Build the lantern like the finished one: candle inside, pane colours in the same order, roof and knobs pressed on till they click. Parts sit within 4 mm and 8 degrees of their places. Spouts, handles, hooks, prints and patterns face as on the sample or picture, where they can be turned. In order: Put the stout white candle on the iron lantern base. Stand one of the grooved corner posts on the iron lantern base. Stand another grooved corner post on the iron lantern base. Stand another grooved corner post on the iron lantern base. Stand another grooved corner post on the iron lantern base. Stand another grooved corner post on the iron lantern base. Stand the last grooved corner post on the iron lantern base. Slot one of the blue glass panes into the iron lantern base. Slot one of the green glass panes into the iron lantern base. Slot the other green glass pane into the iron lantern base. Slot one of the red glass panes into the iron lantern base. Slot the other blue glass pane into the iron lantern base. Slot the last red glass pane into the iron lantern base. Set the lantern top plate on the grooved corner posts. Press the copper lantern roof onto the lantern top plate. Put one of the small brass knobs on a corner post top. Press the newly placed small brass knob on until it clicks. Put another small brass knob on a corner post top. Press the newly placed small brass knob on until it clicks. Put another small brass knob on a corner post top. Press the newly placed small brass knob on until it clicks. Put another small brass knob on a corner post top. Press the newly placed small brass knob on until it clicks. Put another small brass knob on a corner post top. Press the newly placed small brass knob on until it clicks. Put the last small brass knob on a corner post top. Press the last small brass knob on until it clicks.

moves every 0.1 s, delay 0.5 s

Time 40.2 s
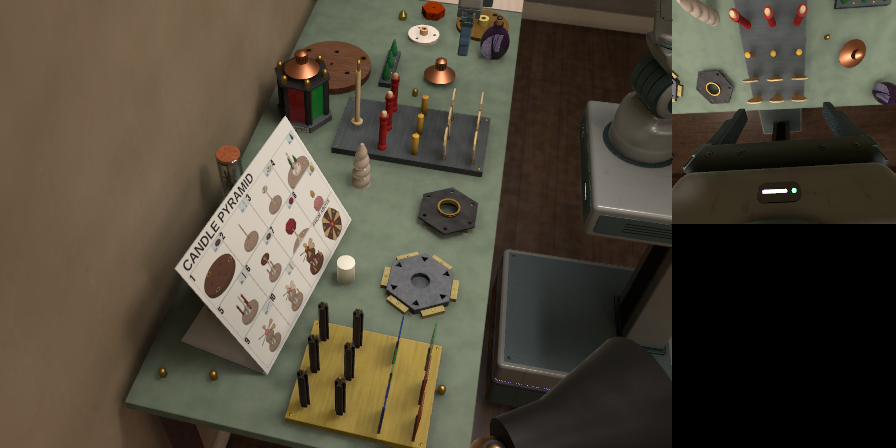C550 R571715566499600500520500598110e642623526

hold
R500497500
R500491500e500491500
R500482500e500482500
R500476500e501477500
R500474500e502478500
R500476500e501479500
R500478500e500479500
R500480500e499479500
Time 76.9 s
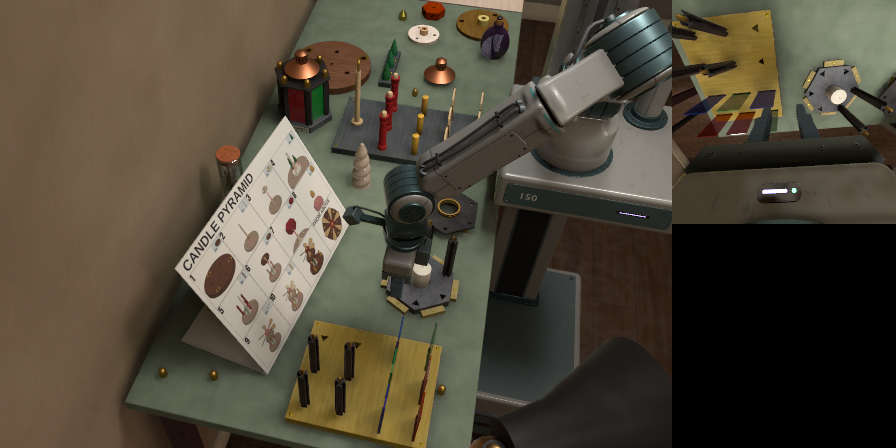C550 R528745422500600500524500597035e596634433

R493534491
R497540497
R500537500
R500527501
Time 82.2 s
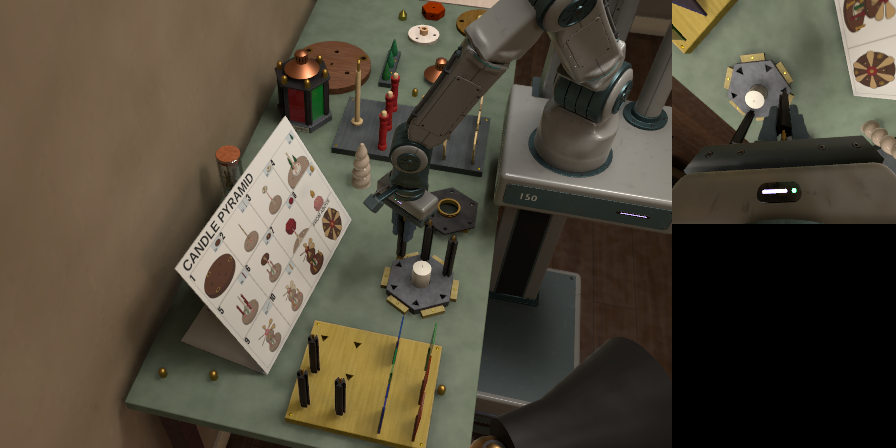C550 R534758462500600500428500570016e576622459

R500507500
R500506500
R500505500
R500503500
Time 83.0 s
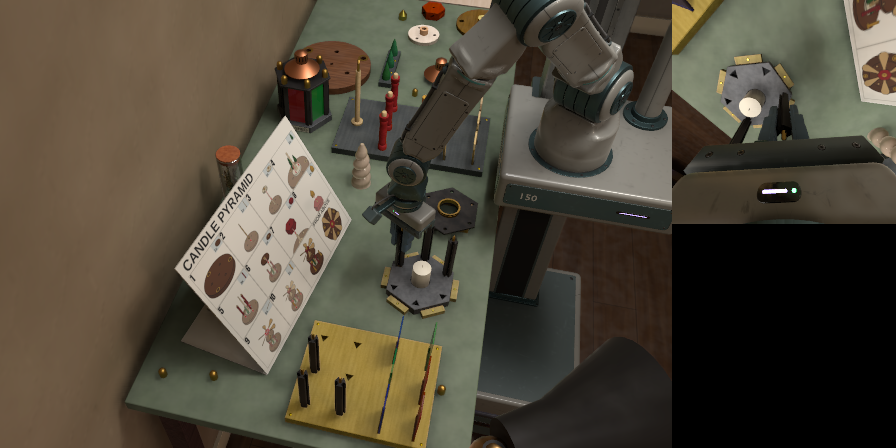C550 R533766462500600500428500570016e570627457

hold
hold
hold
R500498500
R500486500
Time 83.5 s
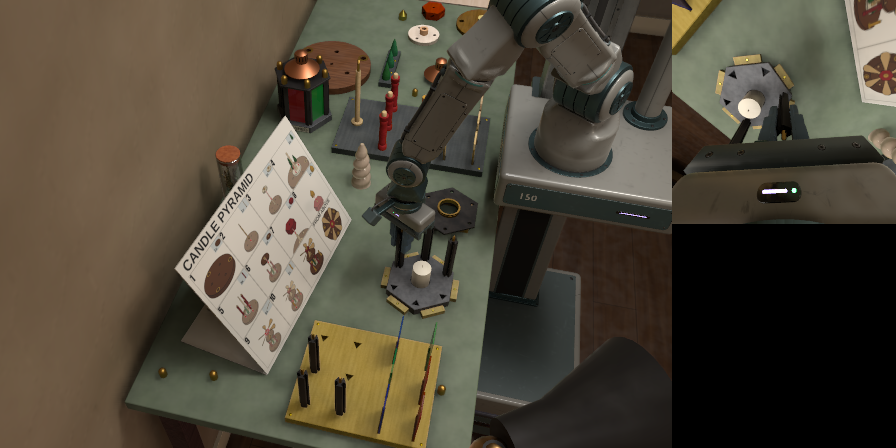C550 R533766462500600500428500570016e570628457

R500473500
R500463500
R499462499
R493469491
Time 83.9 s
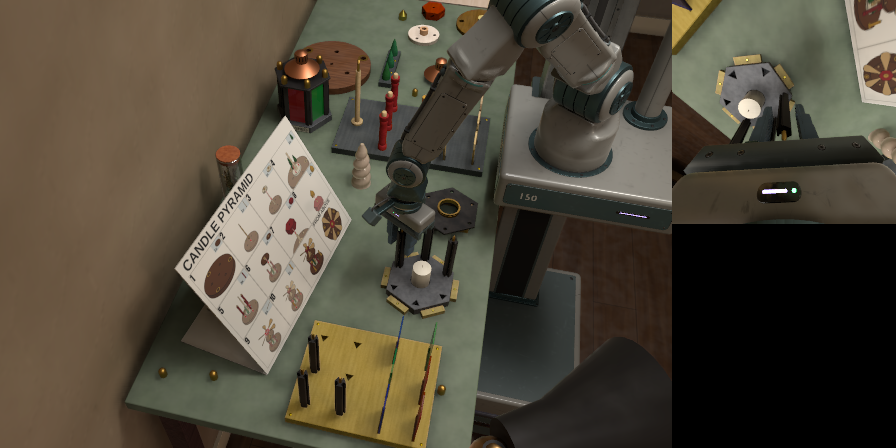C550 R533766462500600500428500570032e570628457

R487478480
R478487466
R471492458500500500503
R468495454
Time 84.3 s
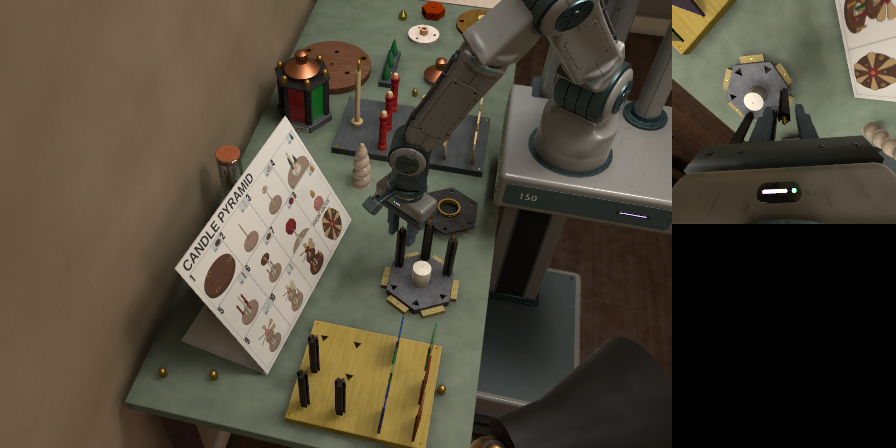C550 R533757462500600500428500570032e577622458

R469497455e493522474
R474498462
R480499470
R485499479
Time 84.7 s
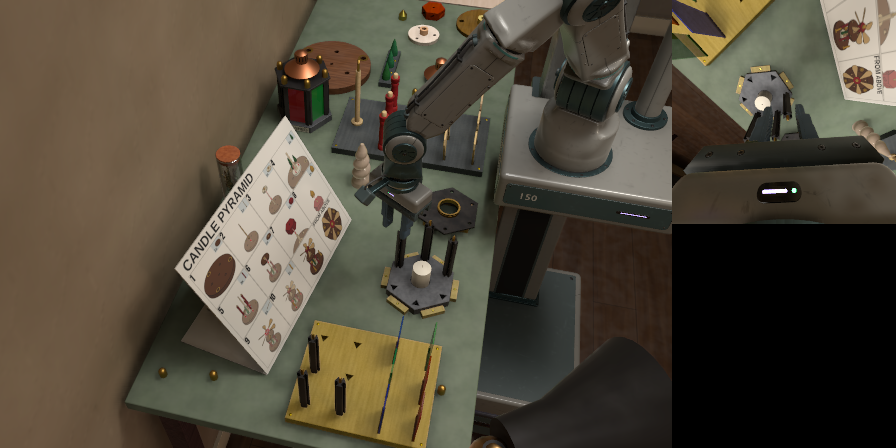C550 R528747454500600500428500570032e584620456

R487499482
R482499475
R476500464
R470501456
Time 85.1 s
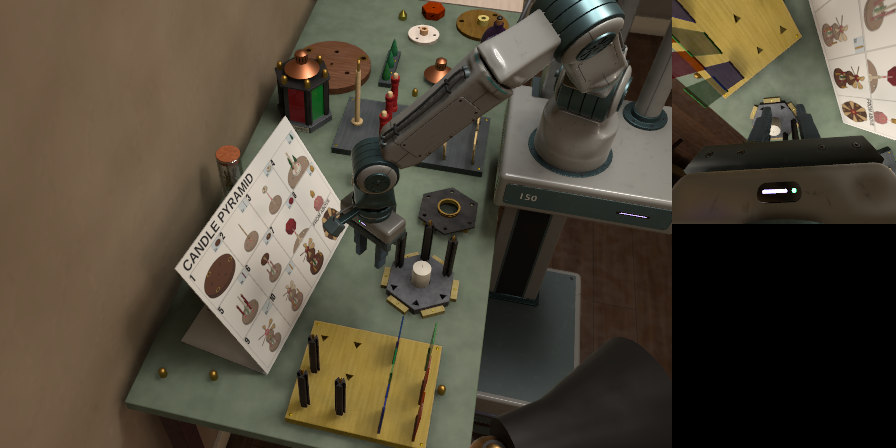C550 R516745436500600500428500570035e581629446

R468502454
R470506456
R474511461
R482521474
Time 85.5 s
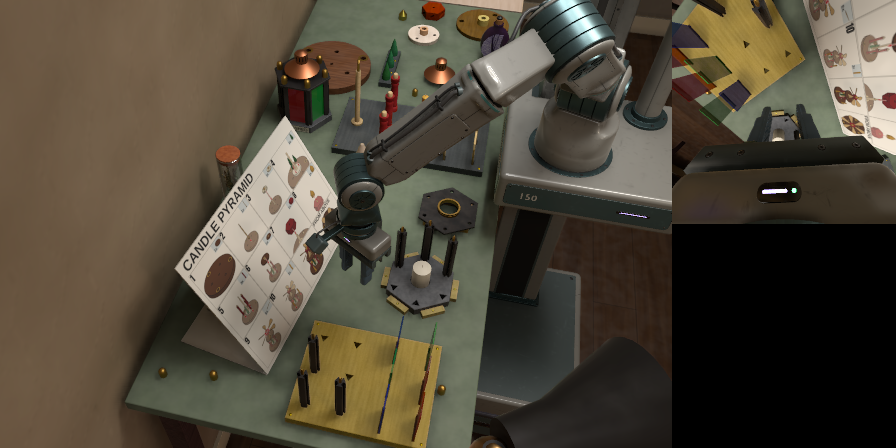C550 R509744427500600500428500570035e578634442

R490530487
R497538496e493525492
R500539500
R501531500
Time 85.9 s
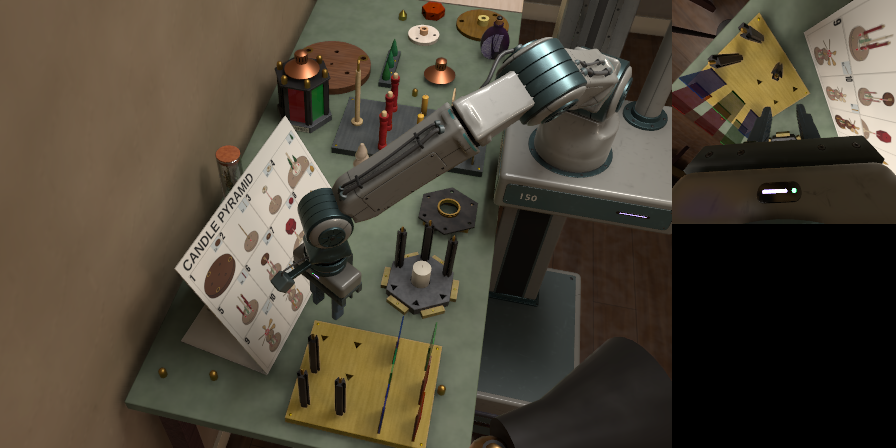C550 R496745409500600500428500570035e570648436

R500519500
R499508500
R500503500
hold
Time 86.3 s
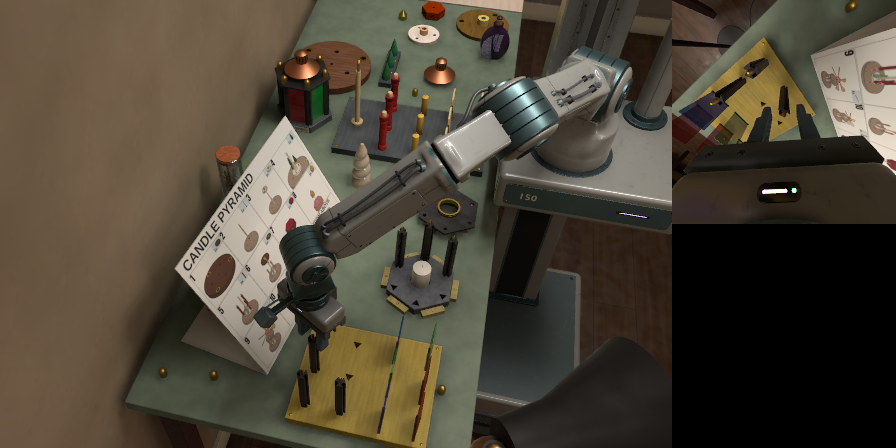C550 R491755402500600500428500570035e564660432

hold
hold
hold
hold
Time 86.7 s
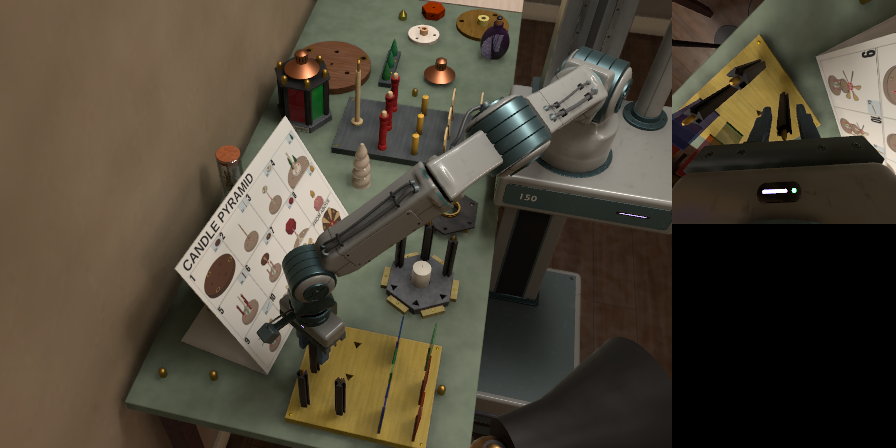C550 R491766402500600500428500570035e563665431

hold
R500500500501499500465
hold
R500500500500500500500
hold
R500498500
R500487500
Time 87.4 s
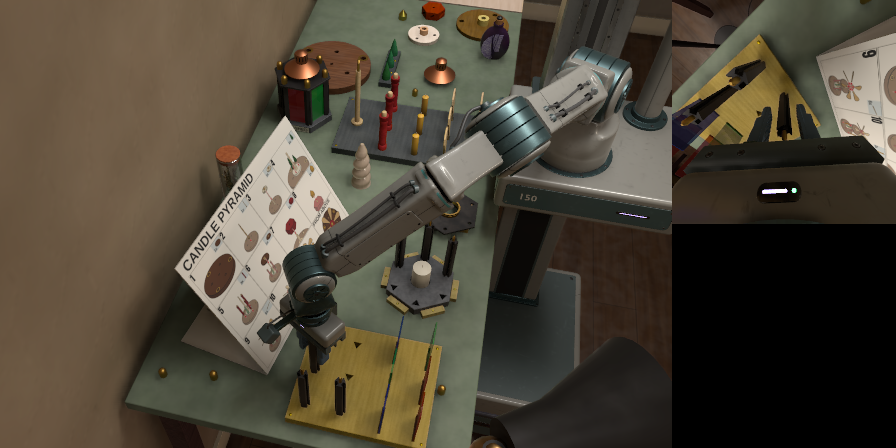C550 R491766402500600500428500570035e563665431

R503475502
R514469510
R527470518
R539477526
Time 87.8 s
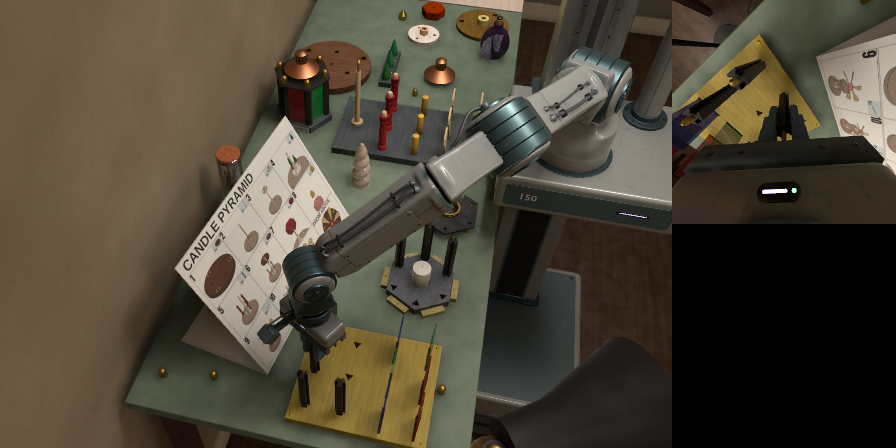C550 R491766402500600500428500569016e563666431

R545486529
R546493530e530463509
R544496528e527469509
R536498524e521477509
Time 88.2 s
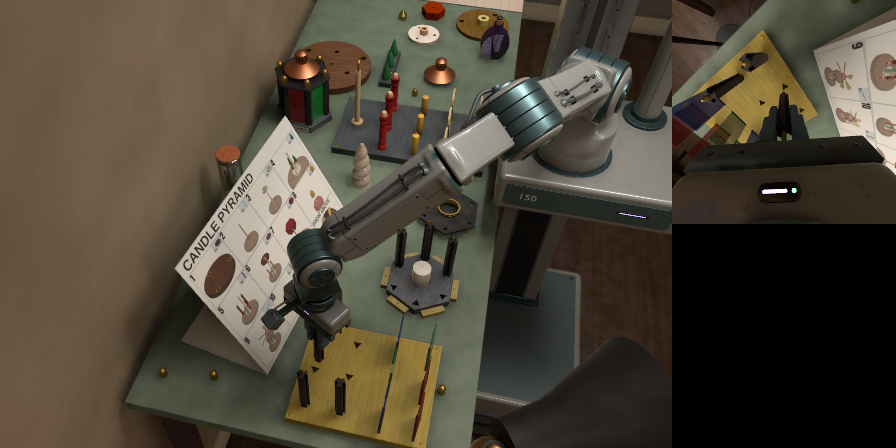C550 R495757404500600500428500569016e566659432

R527500519
R520501514
R520501512
R528501518
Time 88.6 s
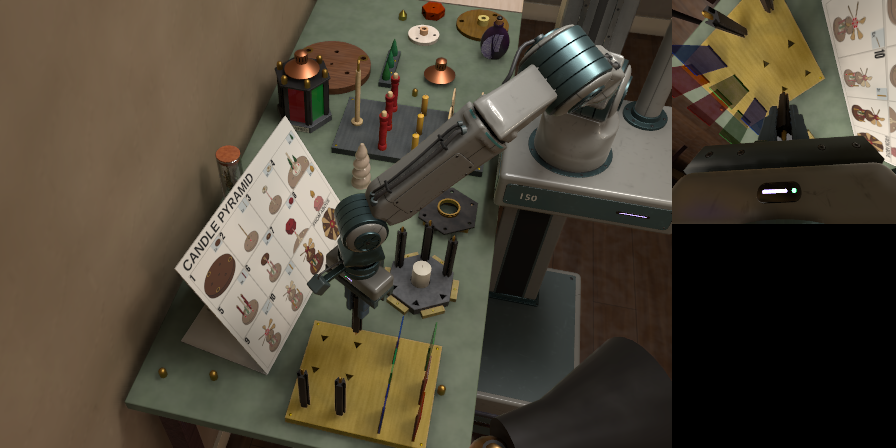C550 R513751415500600499428500569016e578641436

R539501526
R546503531
R547505531
R542508528
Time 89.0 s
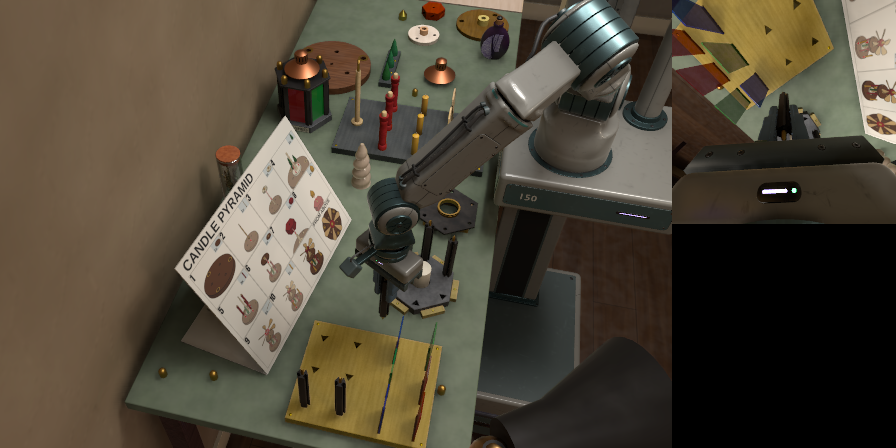C550 R524752423500600500428500569016e585633439

R535510523
R523511515
R512510508
R505506503
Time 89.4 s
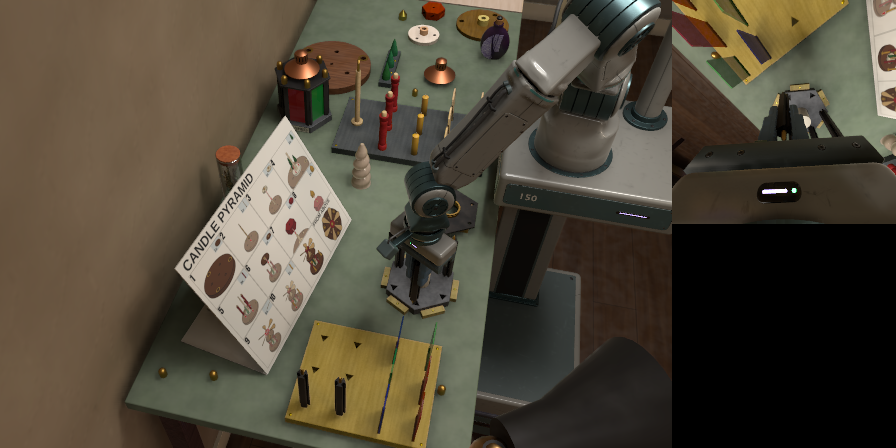C550 R540753433500600500428500569016e591625445

R501502501
hold
hold
hold
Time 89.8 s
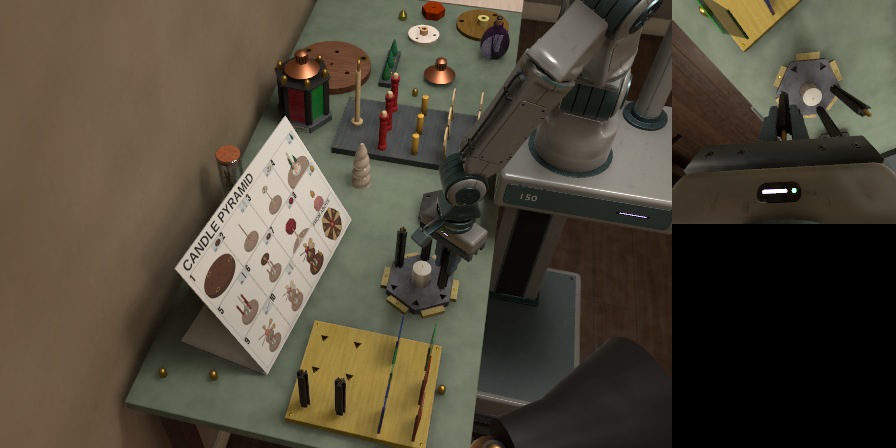C550 R552756441500600500428500569016e593620450

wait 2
R501505500
R502510500
R501512500
R500511500
R500510500
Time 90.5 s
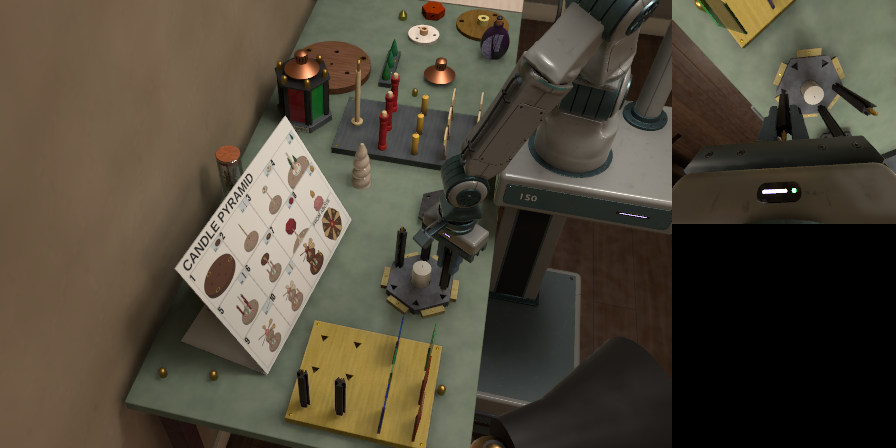C550 R554758442500600500428500569016e592621450

R500508500
R500507500
R500506500
R500505500
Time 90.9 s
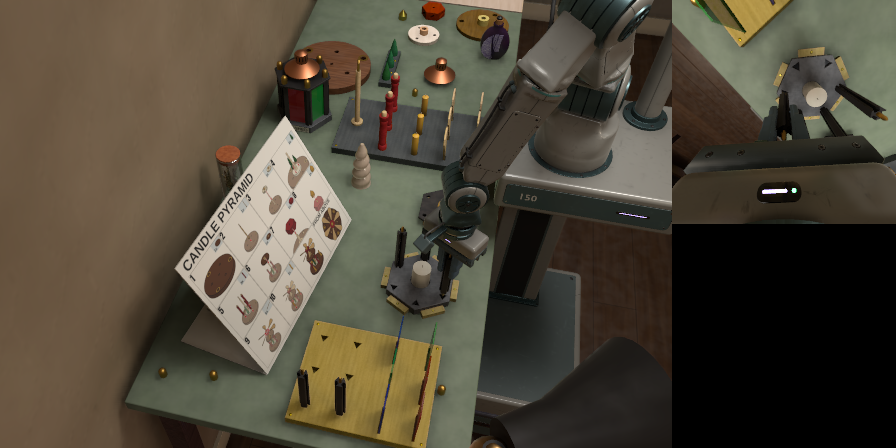C550 R554762442500600500428500569016e590622449

R500503500
R500502500
hold
hold
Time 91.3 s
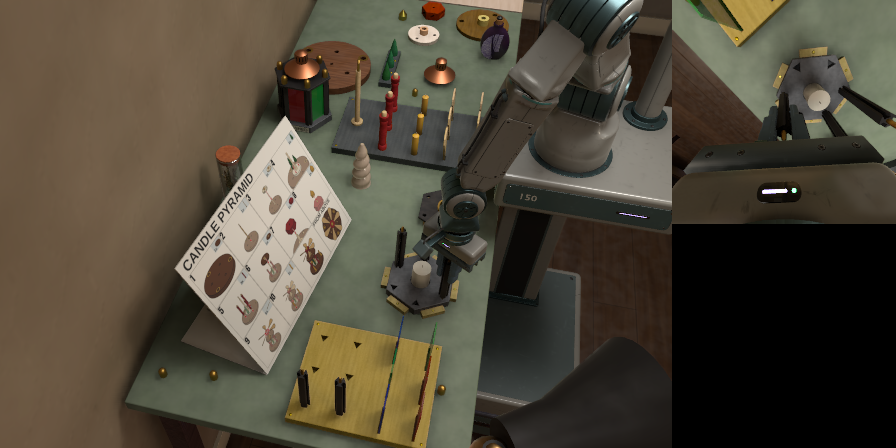C550 R554765442500600500428500569016e586625448

R500500500500500500516
hold
hold
hold
R500493500
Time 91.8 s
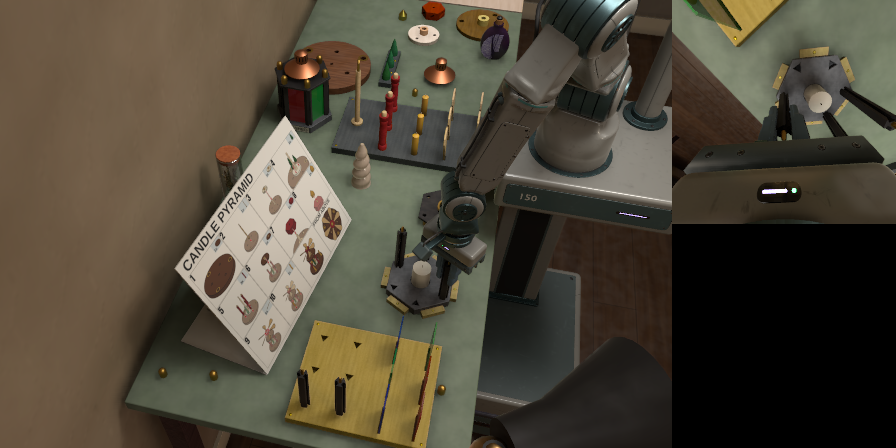C550 R554767442500600500428500569016e585626448

R500481500
R500469500
R500462500e534480511
R497464496
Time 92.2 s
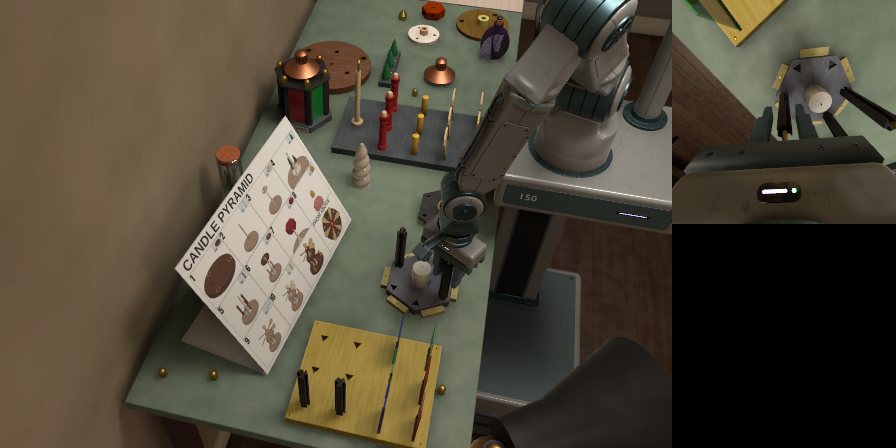C550 R554767442500600500428500569032e585626448

R491473489
R482483478
R472490467
R466493460500500500503
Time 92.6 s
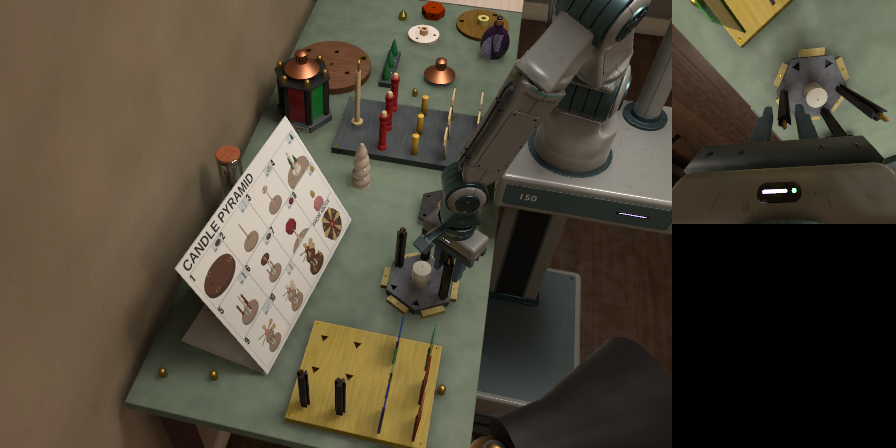C550 R554760442500600500428500569032e591621450

R464496457
R466497459
R470498463
R476498471
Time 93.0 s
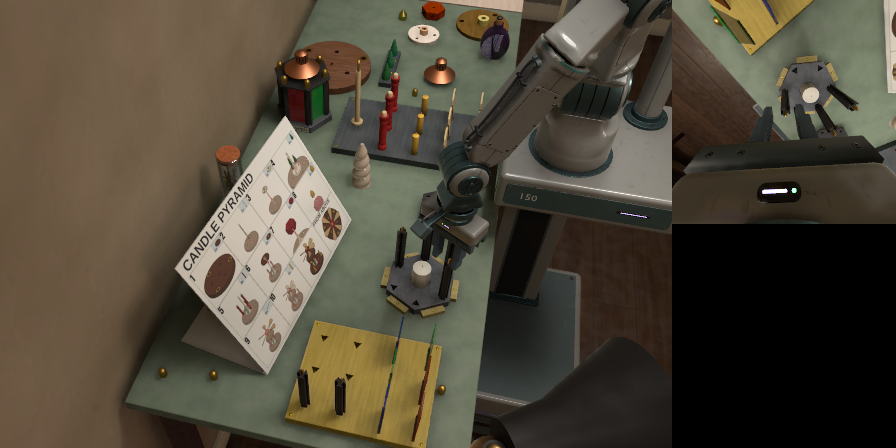C550 R550748437500600500428500569032e599618452

R483499479
R485499483
R483499481e494515488
R478500473
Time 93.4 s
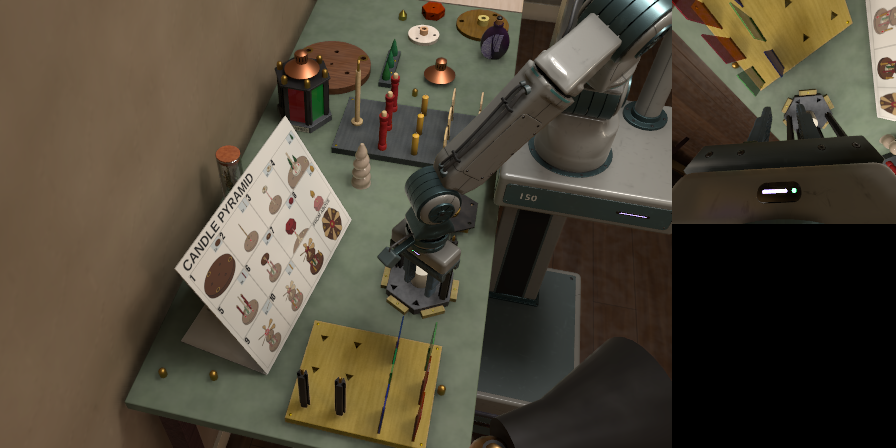C550 R536745421500600500428500569035e595625442

R471500464
R466501459
R464502458
R466505459
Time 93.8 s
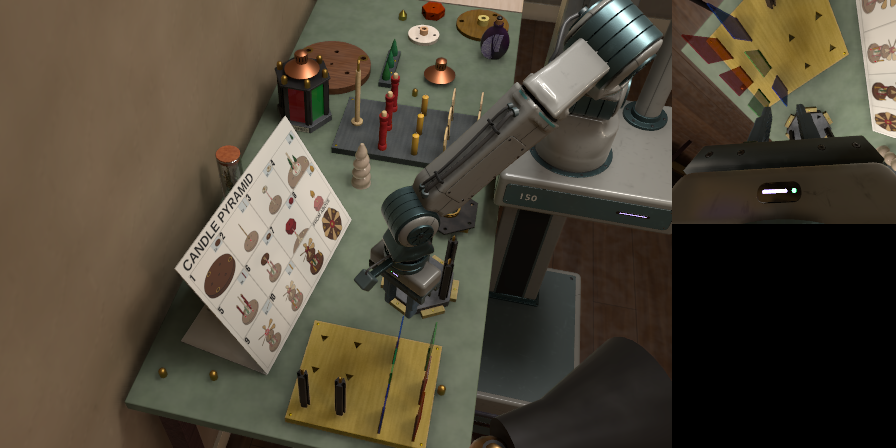C550 R528745411500600500428500569035e591631437

R469509462
R476517472
R487527485
R496535495
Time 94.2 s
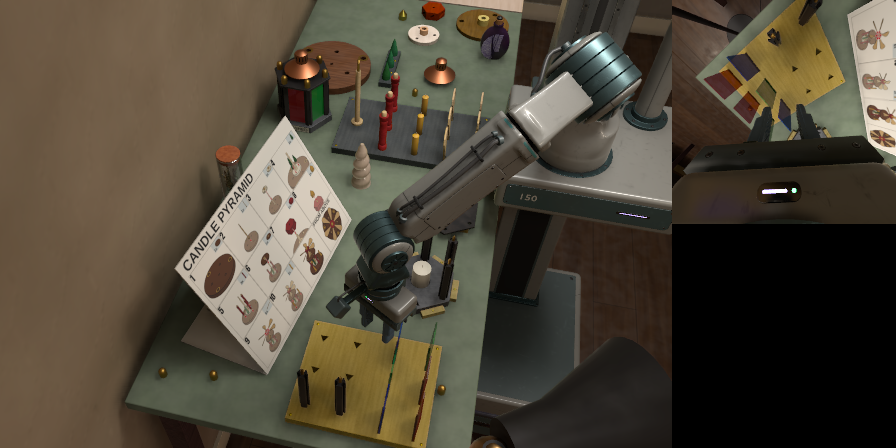C550 R516745397500600500428500569035e585642431

R500538499
R500534500
R499524500
R500512500
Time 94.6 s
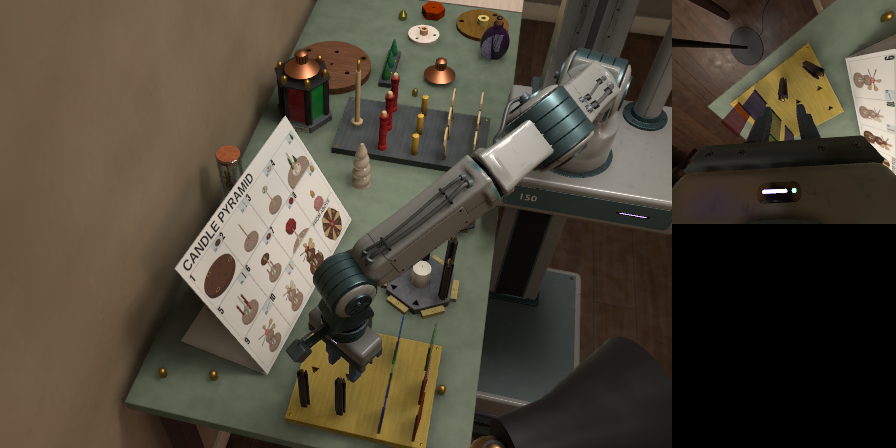C550 R504748382500600500428500569035e573659426

R500504500
hold
hold
hold
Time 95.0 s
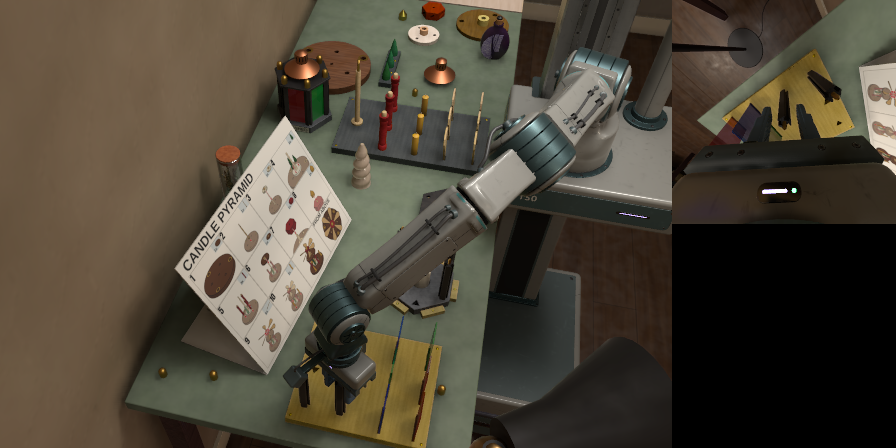C550 R503763381500600500428500569035e570668424

hold
hold
hold
hold
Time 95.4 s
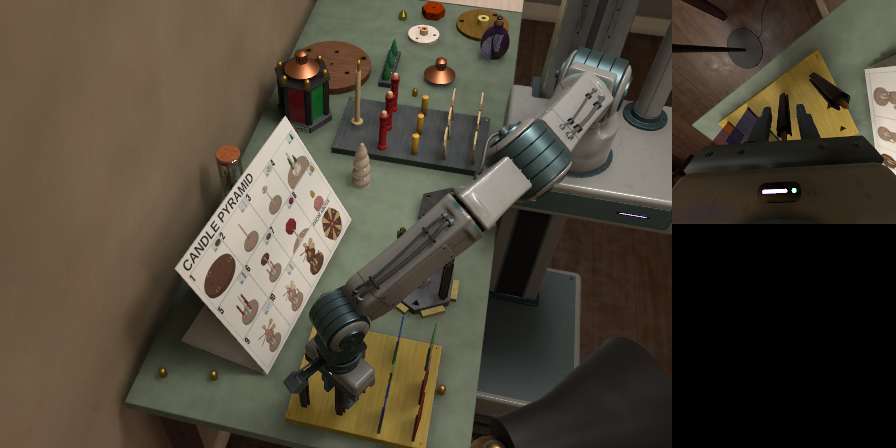C550 R503766381500600500428500569035e570670424

R501500501500500500465
hold
R500500500
hold
R500498500
R500487501e505494499
R501475503
R506469514
R512471529
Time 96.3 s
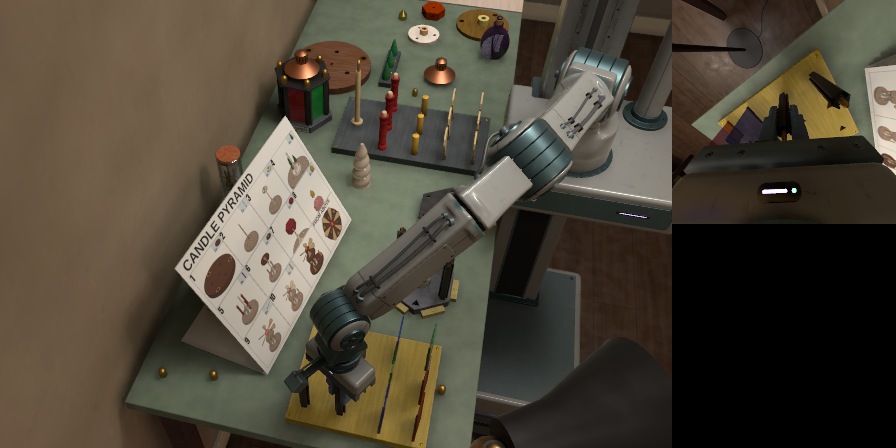C550 R503766381500600500428500569016e570670424

R517477542
R520485549
R520492550
R519496547
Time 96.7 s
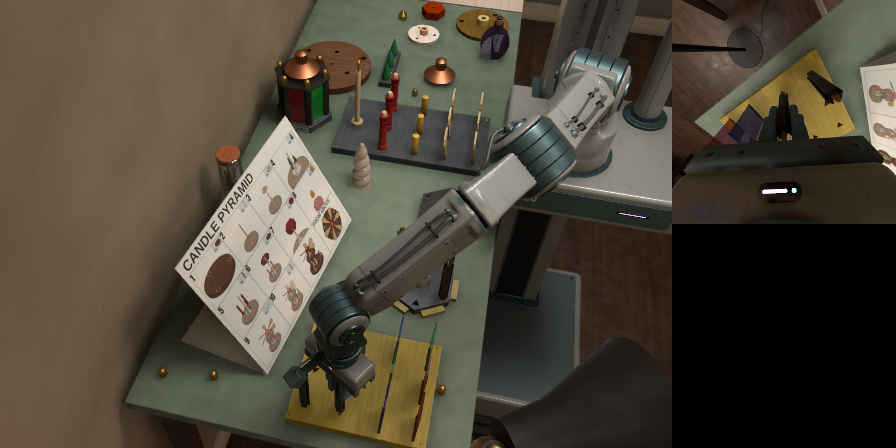C550 R503762381500600500428500569016e571667424

R515498538
R512500529
R509500522e505490505
R508501522
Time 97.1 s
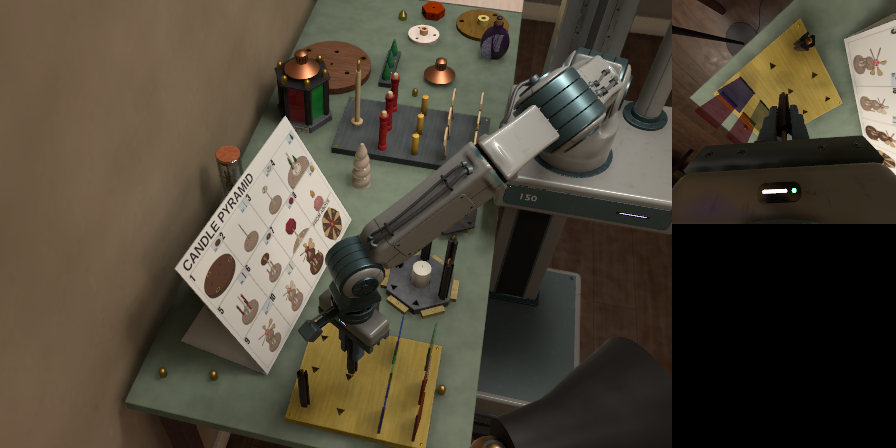C550 R509752397500600499428500570016e578649429

R512501531
R517502542
R520503550
R520505551
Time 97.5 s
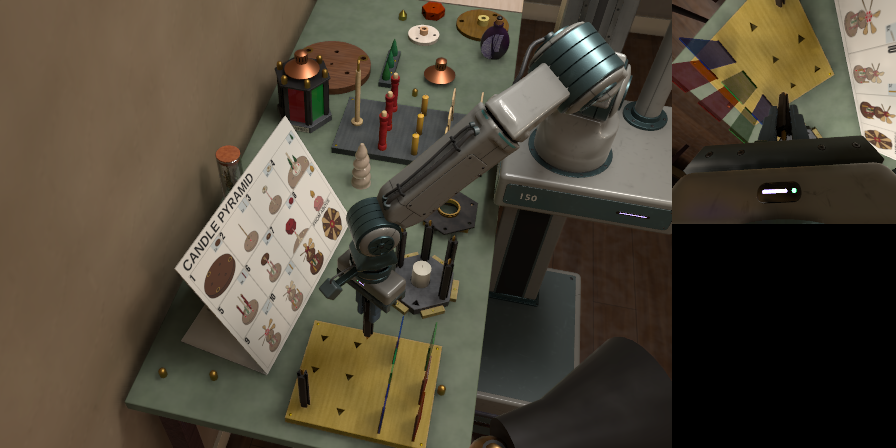C550 R516751413500600499428500569016e581639436

R518507545
R515509537
R510511525
R505510513
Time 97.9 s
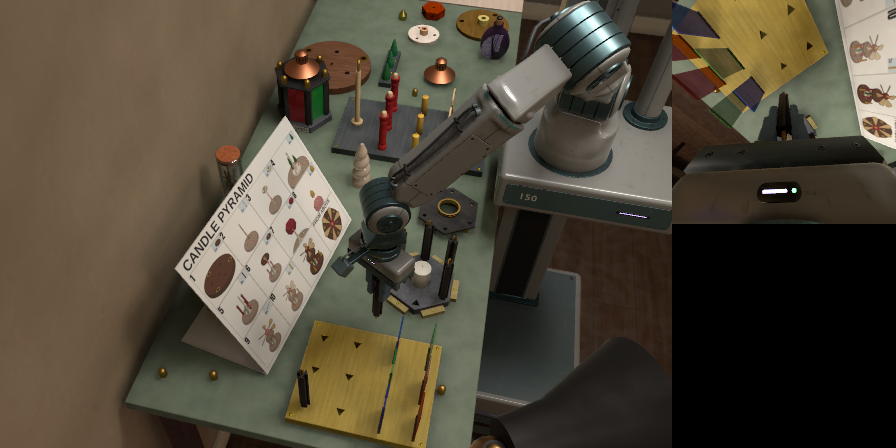C550 R521752425500600499428500569016e583633440

R502506505
hold
hold
hold
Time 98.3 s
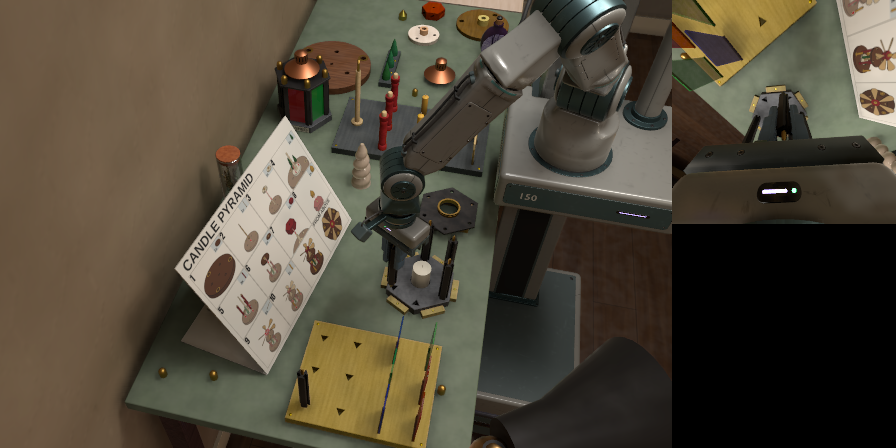C550 R528755444500600499428500569016e581626449

hold
R500500500
hold
hold
